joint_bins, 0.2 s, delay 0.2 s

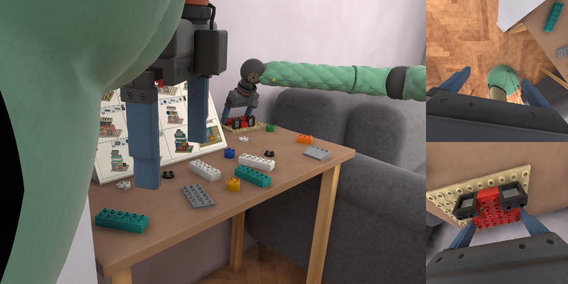R joints 75 49 -76 92 -121 80 59, 929 -353 769, 41 -12 -91, 29 96 0, 94. L joints 78 92 -51 141 112 -106 76, 407 434 994, 0 0 -100, 41 -91 0, 110. Torso joints 479. Base. Camera 177 645 1113, 62 -71 -34, -75 -66 3

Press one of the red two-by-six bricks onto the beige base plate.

128 128 128 129 128 129 128 254 128 129 128 128 128 129 127 255 128 128 128 128
